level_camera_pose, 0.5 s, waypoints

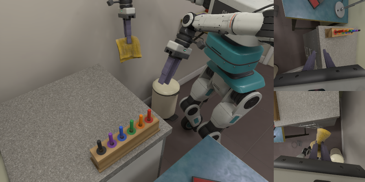R -48 504 955, 5 96 -29, -40 28 87, 12. L 117 530 642, -37 86 -35, -64 -51 -58, 34. Base. Camera 1517, 0 68 74, 100 0 0
R488626489505596471460528587012 L529632410463586465436449442034 B500500500

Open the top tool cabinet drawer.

R482626477515592465440537571007 L514650427461586467435449444034
